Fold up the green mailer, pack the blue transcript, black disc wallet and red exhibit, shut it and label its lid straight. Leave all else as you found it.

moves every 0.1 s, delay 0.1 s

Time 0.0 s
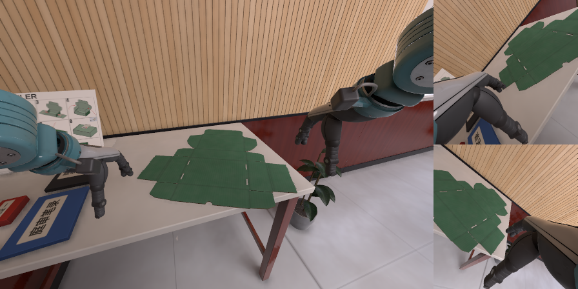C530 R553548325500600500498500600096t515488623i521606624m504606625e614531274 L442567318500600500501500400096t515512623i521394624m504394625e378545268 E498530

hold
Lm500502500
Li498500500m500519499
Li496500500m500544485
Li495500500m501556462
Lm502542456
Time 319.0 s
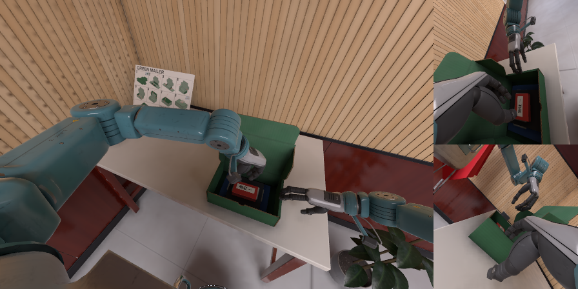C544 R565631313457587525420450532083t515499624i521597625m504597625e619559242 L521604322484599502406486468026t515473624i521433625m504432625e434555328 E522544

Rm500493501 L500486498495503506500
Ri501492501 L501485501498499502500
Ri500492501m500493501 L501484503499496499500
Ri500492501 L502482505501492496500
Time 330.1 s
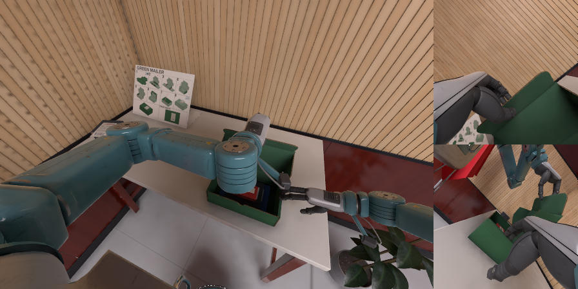C544 R565631314456586525420450532081t515499624i521595626m504595625e619559242 L529577337522581555470559425014t516467624i521438625m504438625e447569325 E522544

Lt501489496i499507498m500504498
Lt500500501i500500501m500502500
Ri500490501 Lt499500502i500502501m500504501
Li500501501m500503501
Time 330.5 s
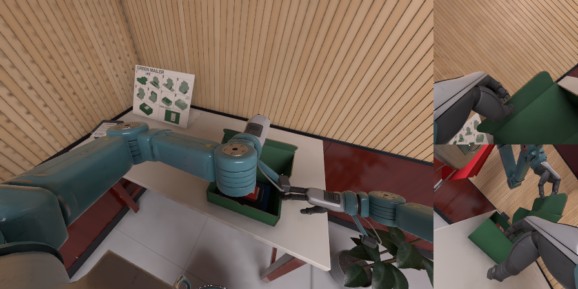C544 R565631313456586525420450532081t515499624i521595626m504595625e619559242 L529577337522581555470559425008t516463623i521440625m504440625e447569325 E522544

Lt500497500i500505500m500505500
Lt500494500i500505500m500506500
Lt500494500i500505500m500505500
Lt500495500i500505500m500505500
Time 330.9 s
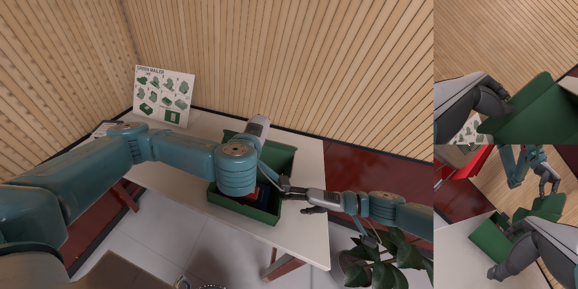C544 R565631313456586525420450532080t515499624i521594626m504595625e619559242 L529577337522581555470559425002t515462625i521444626m504445626e447569325 E522544

Lt500494498i500504499m500503499
Lt502481492i499511495m501507496
Ri501490500 Lt504470485i499518491m501511493
Lt504467483i498519490m501512493
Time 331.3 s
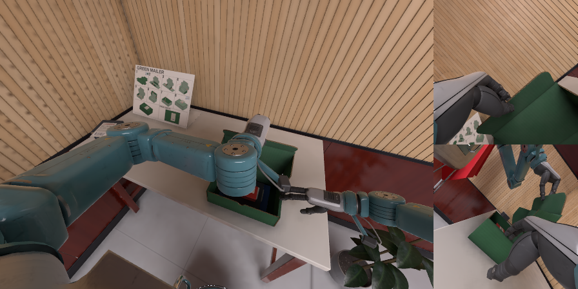C544 R565631313456586525420450532080t515499624i521594625m504594625e619559242 L529577337522581555470559425000t515459624i519447625m504447626e447569325 E522544

Li500520490m500513493
Ri500491501
hold
Rm499494500 Li498519490m504512494
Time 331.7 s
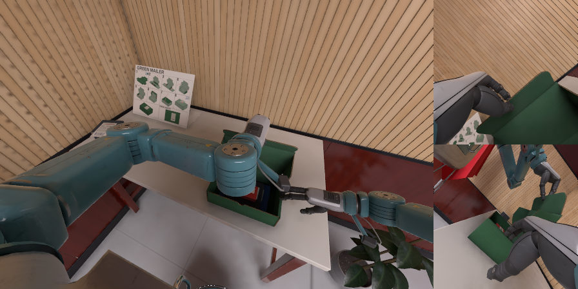C544 R565631314456586525420450532080t515499624i521594625m504594625e619559242 L529577337522581555470559425000t515459624i522448625m501447625e447569325 E522544

hold
hold
L501504500506500498500
L501508500512500495500
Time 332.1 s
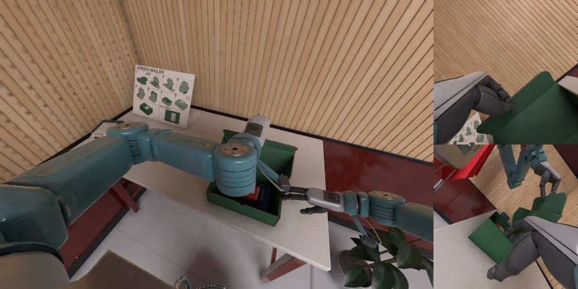C544 R565631313456586525420450532080t515499624i521594625m504594625e619559242 L529577337523580556470560426000t516459624i520447625m504447626e447569325 E522544

Ri500491502 L500512500515500494500e494509497
Rm500494501 L501514501515500494500e495509496
Ri501491502 L502516503515500494500e496510495
L502518505515500494500
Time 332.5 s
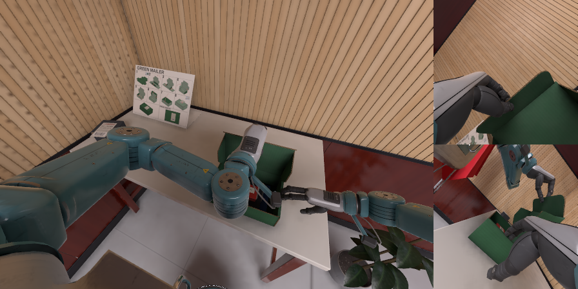C544 R565631314456587525420450532081t515499624i521595626m503595625e619559243 L529580337530561574477580444000t516458624i520447625m504446626e445573323 E522544

Rm501493500 L503520506514500495500
Ri501490501 L503521507514500495500
L504522509513500495500
L505522510511501496500
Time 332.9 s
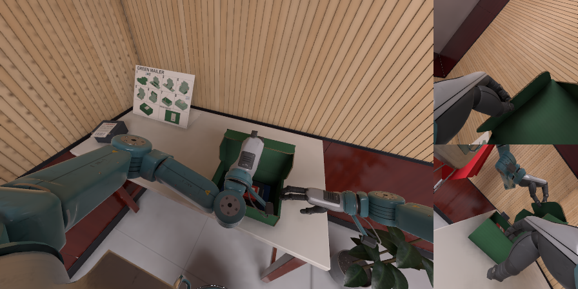C544 R565631314456586525420450533080t515499624i521594626m504594625e619559243 L531586340534540585485592463000t516459624i520447625m504446626e444578321 E522544

L505520510506501498500e504506497
L505519510502500499500e504504499
L504515508
Ri501491500 L502511504t502468483m501515492
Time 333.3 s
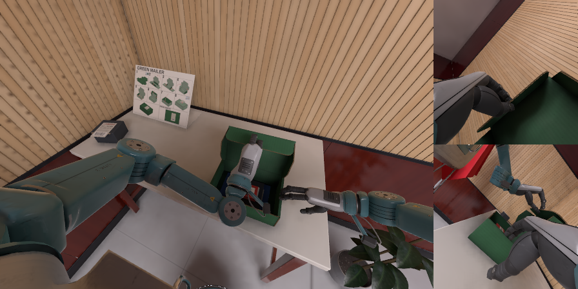C544 R565631314456586525420450533080t515499624i521594626m504594625e619559243 L532590344535531588489595471000t516459624i520446625m504444626e446580320 E522544

hold
hold
Ri500491501 L502511502t501469484
L502514503t501476489i500515493m498513494
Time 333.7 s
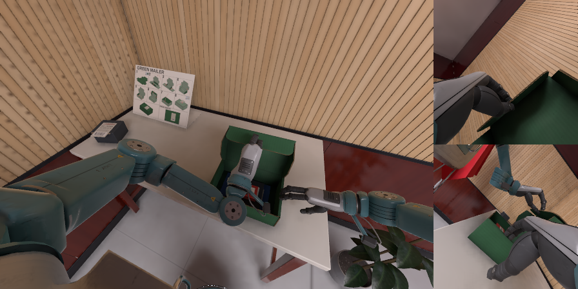C544 R565631314456586525420450533080t515499624i521594625m504594625e620559243 L532590344536531588489595471000t516459624i520446625m507444626e446580320 E522544

Ri500492501 L502515501t500492497i500505498m499505498
L502514500496501503500t500501500i499500500m500501500
Rm501494500 L502513499t500501500i498500500m501500500
L503510498t500498499m501502499
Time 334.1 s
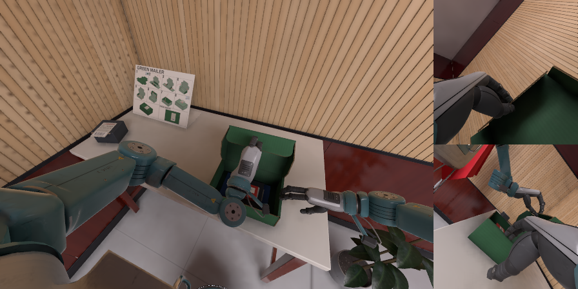C544 R565631314456586525420450533080t515499624i521594625m504594625e620559242 L532593344536532588488595470006t516462625i521443626m506440627e446581319 E522544

Rm501494501 L503509499t500498499i500502499m501502498
Ri500492502 L503509501t501501499i500499499m501500498
L503510502t501507499i500494499m499497498
Rm500494501 L503511503t500507499i500493499m499497498
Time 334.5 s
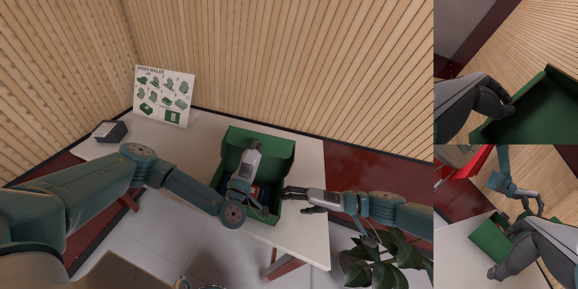C544 R565631314457586525420450533081t515499624i521595625m504595625e620559242 L533596343536533587488594469011t515464625i520440626m508437627e446582318 E522544

L502510504i501494499m497498498
L502509505t499502500m497501497
Ri500490501 Lm497504498
Lm498505498
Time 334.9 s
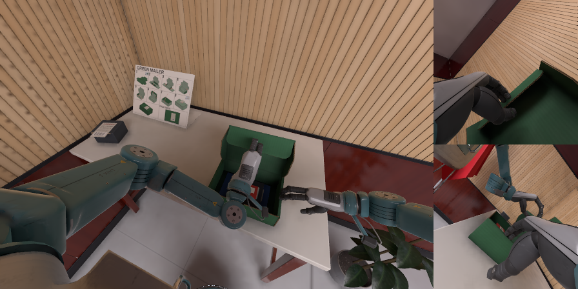C544 R565631314456586525420450533081t515499624i521595626m504595626e619559242 L533599344536533587487594469023t515471624i521433625m504431625e447583318 E522544

Li500501500m499506499
Rm500493500 Lt500499500i500502500m500507499
Li500502501
Li500503501m500507499
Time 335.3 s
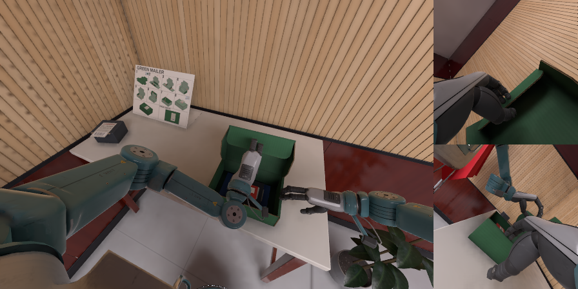C544 R565631314456586525420450532080t515499624i521594626m504595625e619559242 L533599344536534587487594469021t515470624i521434625m503433625e447583318 E522544

Ri501490500 Lm501507499
hold
hold
hold
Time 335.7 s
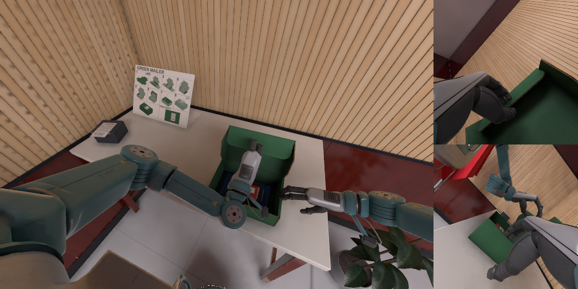C544 R565631314456586525420450532080t515499624i521594625m504594625e620559242 L533599344536534587487594469018t515470624i521437626m504436625e447583318 E522544

L497495493496500501500t500503500i500497500m500501499
Ri500492501 L493487483492500503500e493493504
L491483479490500504500m501499500e493491505
L491484479488500505500t500502500i500498500m501498500e493498501
